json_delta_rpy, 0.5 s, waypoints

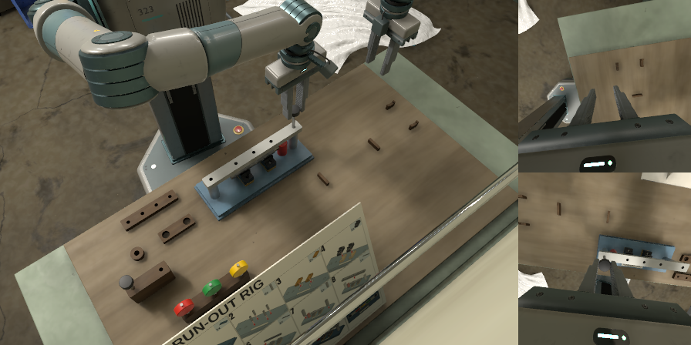R 425 170 188, 0 1 -100, 16 -99 -1, 27. L 384 445 168, 0 0 -100, 99 15 0, 43. Base. Camera 959 -162 977, -46 20 -87, 45 89 -4

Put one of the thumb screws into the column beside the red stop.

{"right": {"position": {"x": -0.1, "y": 0.5, "z": -43.7}, "rotation": {"roll": -0.2, "pitch": 0.0, "yaw": 0.0}, "grip": 0.14}, "left": {"position": {"x": 0.1, "y": -0.1, "z": 0.0}, "rotation": {"roll": 0.1, "pitch": 0.0, "yaw": 0.0}}}
